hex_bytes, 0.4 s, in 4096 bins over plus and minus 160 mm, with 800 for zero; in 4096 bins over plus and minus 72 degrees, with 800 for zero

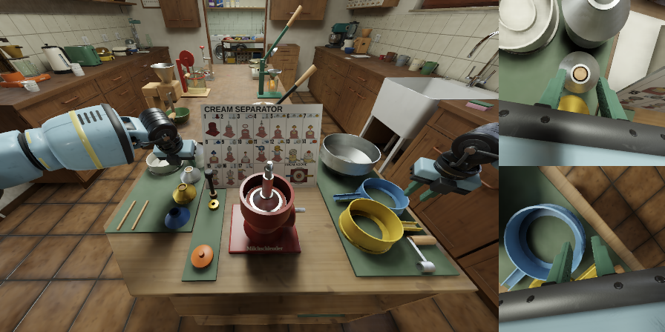R 502 398 315, 10 98 15, 86 -1 -50, 28. L -230 398 454, -1 93 38, 100 0 2, 44. Base. Head 0 42. Camera 1288, 0 67 74, 100 0 0

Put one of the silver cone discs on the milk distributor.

800800800800800800BE178F7F192D80080F801988800800800800800
